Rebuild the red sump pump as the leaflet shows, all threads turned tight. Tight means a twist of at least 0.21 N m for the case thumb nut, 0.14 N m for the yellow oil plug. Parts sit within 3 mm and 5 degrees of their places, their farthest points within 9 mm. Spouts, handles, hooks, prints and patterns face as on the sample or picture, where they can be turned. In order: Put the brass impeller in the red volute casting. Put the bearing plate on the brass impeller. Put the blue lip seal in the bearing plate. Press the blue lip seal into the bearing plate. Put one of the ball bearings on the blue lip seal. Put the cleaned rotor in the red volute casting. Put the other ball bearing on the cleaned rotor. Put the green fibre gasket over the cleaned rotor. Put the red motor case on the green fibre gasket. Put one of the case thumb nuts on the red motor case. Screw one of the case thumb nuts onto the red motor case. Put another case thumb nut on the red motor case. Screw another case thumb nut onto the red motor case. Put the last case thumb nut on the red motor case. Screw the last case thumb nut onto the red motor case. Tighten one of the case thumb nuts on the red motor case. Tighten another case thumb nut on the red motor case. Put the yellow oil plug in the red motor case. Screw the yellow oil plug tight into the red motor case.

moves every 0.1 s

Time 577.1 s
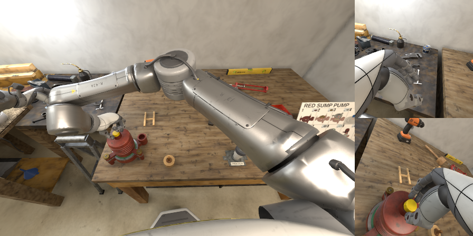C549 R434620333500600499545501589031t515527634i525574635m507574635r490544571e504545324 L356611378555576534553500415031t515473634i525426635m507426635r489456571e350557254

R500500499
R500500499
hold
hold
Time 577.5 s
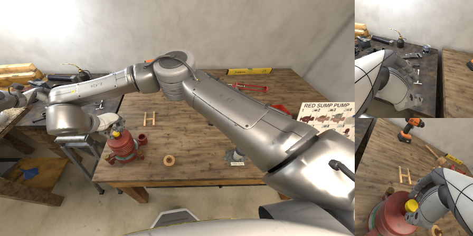C549 R434621333500600499545501589031t515527634i525574635m507574635r490544571e504545324 L356611378555576534553500415031t515473634i525426635m507426635r489456571e350557254

R502490499501499500500t500498500i500502500m500502500e497491498 Lt500501500i500499500m500499500
R504480500501498501500t499495500i500506500m500506500e501478500 Lt499504500i500495500m500495500
R511472504502494504500t499492500i500509500m500509500e516472509 Lt499508500i500492500m500492500
R520470508502489507500t498490500i500511500m500511500 Lt498510500i500489500m500490500
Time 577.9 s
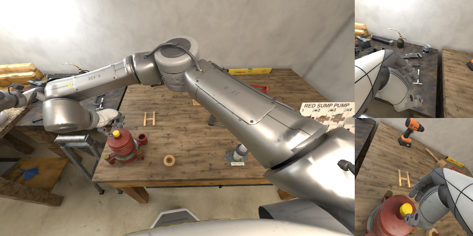C549 R436614334497600501541500591040t514523634i525579635m507579635r490544571e508536326 L356612378555576534553500415039t514477634i525422635m507421635r489456571e351557254

R534478514501488509500t498489500i500511500m500511500 Lt498511500i500489500m500489500
R545488518500488510500t498488500i500511500m500511500 Lt498511500i500489500m500489500
R548495520500488509500t498488500i500511500m500511500 Lt498511500i500489500m500489500
R548497520500488508500t498490500i500509500m500509500 Lt498510499i500490500m500490500
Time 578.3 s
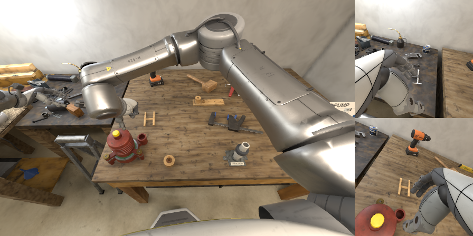C549 R451607341482598501523503597068t512509634i526593635m507593635r490544571e534529337 L356611378555576534553500415066t512490634i525408636m507408636r489456571e350557254

R548497519499488508500t499494500e575507515
R548497519499488509500e579511509
R549497520499488509500e579509501
R549497521500488509500
